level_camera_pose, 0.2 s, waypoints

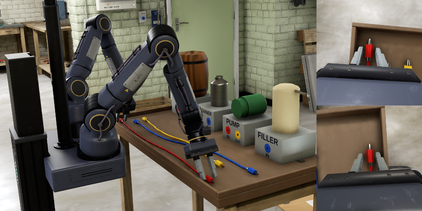R 143 660 1481, 21 88 -43, -90 0 -45, 34. L -221 662 2226, -23 85 47, 90 0 43, 34. Base. Camera 681, -1 26 97, 100 5 0
R536665620521588457410500455034 L445666807477585547590500543034 B500500500

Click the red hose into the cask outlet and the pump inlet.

R536666620522588457410500455034 L445666807478585547590500543034
